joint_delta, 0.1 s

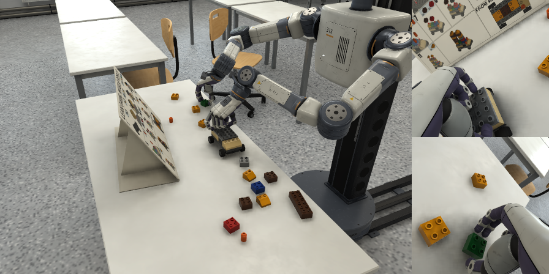R joints 62 50 -76 105 39 -106 117, 537 -324 783, 0 0 -100, 36 -93 0, 43, tips 15 18 124, 23 76 125, 6 76 125, -10 40 66, -21 39 60. L joints 61 14 -67 90 29 -86 64, 603 -18 814, -1 -3 -100, -100 1 1, 36, tips 16 -11 110, 15 -82 109, 6 -44 69, -10 -41 62, -22 -39 56. Torso joints 600. Base. Camera 1066 959 1455, -32 -78 -53, -92 39 -2

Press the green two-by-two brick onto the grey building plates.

R501500500501501499500490t500505500i500495500m500495500r500500500l501500500 L499502501508497496502485t499497501i500503501m500500501r500500500l500500500 T499 B500500500
